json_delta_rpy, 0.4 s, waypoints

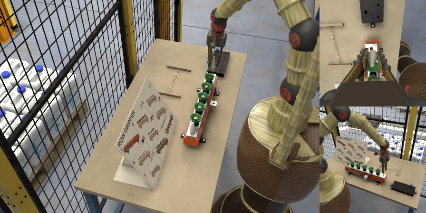R 510 -214 1000, 1 0 -100, -94 -33 -1, 23. Base. Camera -142 1054 2136, 44 -54 -72, -79 -61 -2

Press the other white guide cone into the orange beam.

{"arm": {"position": {"x": 0.9, "y": 1.7, "z": -9.9}, "grip": 0.10}, "base": {"forward": 0.0, "left": 0.1, "turn_left": 0.0}}
